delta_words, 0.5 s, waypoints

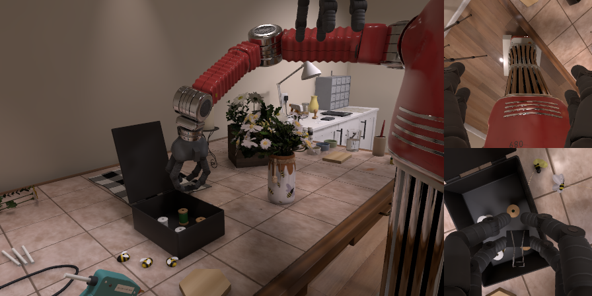R -103 306 783, -14 95 28, 90 0 44, 11, tips 18 -16 144, 18 11 144, -18 19 147, -18 -20 146. L 156 -53 483, 0 100 0, 0 0 100, 126, tips 18 74 147, 18 -74 147, -18 -74 147, -18 74 147. Camera 448, -1 26 97, 100 2 0

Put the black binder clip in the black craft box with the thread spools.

R left 71 down 15 away 23 tipaway 2 ccw 18 tipleft 1 close 11t500508497i500490495m500478491r500522491 L right 0
